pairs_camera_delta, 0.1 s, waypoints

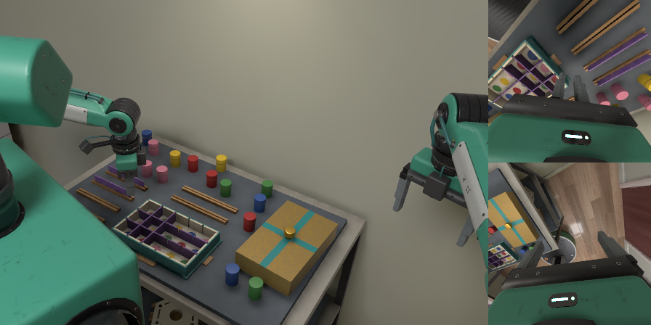R 326 102 823, -5 82 58, 72 43 -55, 110. L -292 64 1201, -5 82 58, -20 -57 79, 18. Base. Camera 858, 5 -81 -58

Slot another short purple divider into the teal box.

R: position x=+1 y=+0 z=+0 rotation rx=+0.1 ry=+0.0 rz=+0.0 | L: position x=-24 y=-14 z=+18 rotation rx=-0.9 ry=+11.2 rz=+7.8 | base forward=+0 left=+0 turn_left=+0.0
